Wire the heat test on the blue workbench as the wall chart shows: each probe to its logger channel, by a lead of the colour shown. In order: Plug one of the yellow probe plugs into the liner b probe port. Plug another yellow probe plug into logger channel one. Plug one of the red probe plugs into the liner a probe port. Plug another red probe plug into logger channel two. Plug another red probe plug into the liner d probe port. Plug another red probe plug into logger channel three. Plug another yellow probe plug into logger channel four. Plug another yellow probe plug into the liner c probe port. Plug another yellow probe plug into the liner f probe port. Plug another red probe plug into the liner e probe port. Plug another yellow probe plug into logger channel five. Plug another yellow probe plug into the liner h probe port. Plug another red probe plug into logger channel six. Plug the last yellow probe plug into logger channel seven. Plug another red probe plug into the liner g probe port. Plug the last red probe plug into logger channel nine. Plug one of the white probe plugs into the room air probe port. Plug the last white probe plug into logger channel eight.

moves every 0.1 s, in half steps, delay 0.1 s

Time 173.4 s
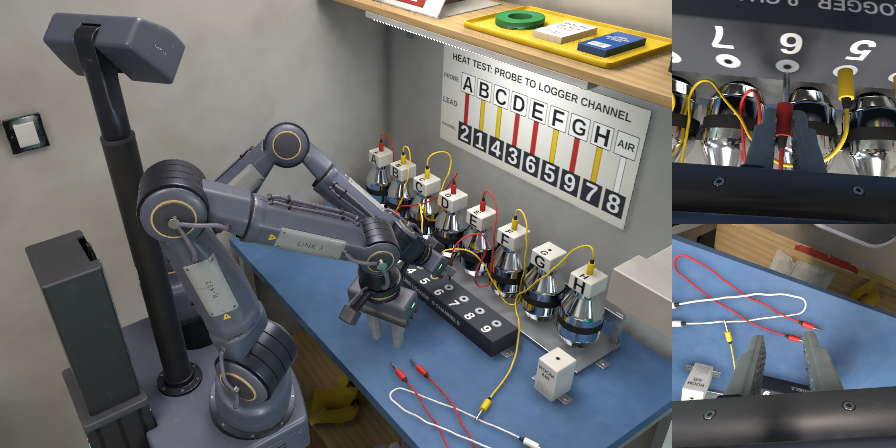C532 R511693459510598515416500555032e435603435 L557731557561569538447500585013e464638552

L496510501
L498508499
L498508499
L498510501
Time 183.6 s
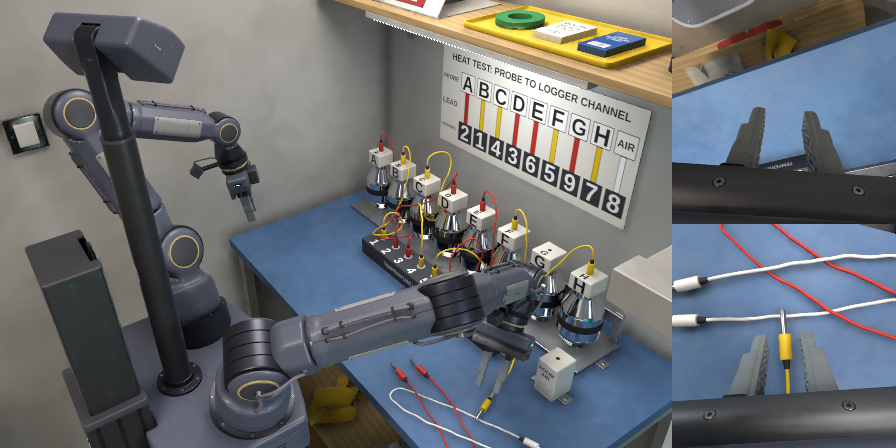C532 R562744472467583455419500559026e535662445 L437693572517598502488500599032e366607531

R499538498
R500530500
R500522500e504522499
R499514498
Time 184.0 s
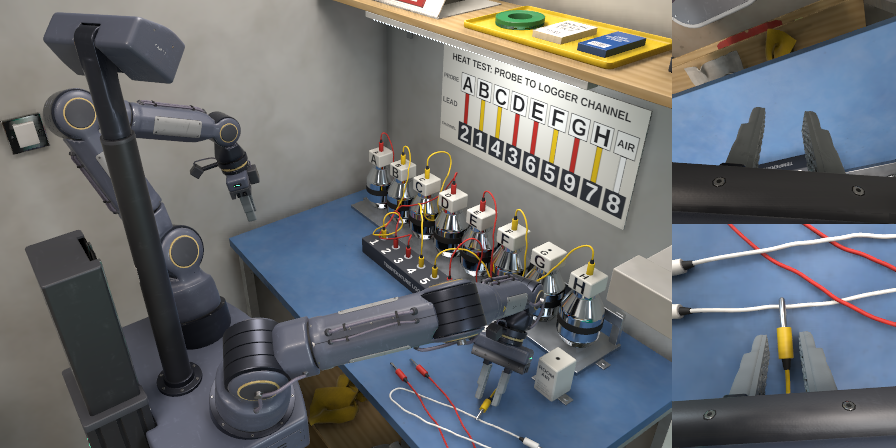C532 R562752472467583455419500559026e536667446 L437693572517598502488500599032e366607531

R498506499
hold
hold
R498498501499500498474
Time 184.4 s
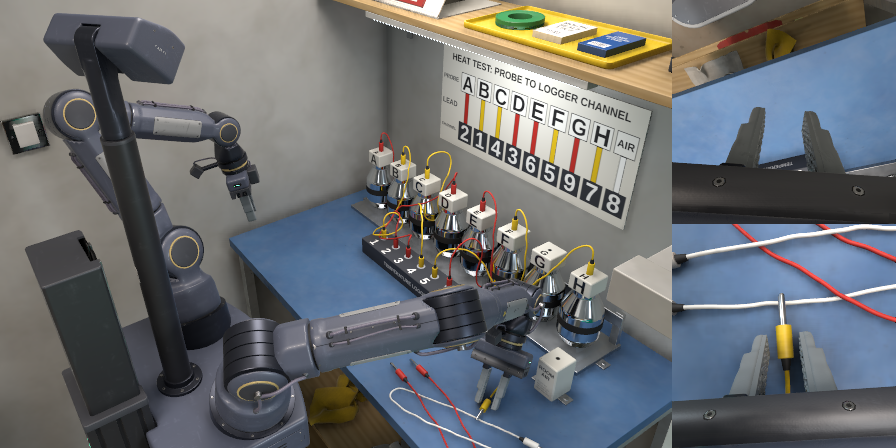C532 R562754472467583455419500559026e536669446 L437693572517598502488500599032e365608531

hold
hold
hold
hold
